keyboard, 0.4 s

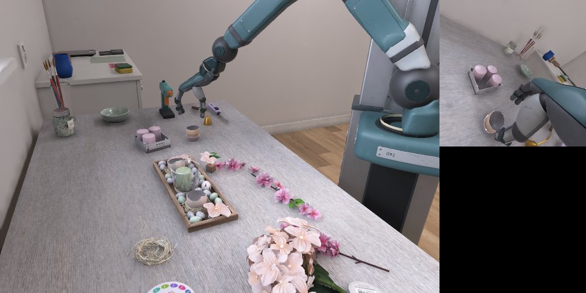R -93 352 1022, 0 100 0, -89 0 45, 66, tips 15 6 124, 21 87 125, 4 87 125. Camera 451, 0 42 91, 100 0 0

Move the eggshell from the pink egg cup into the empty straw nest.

> f40 w1 x1
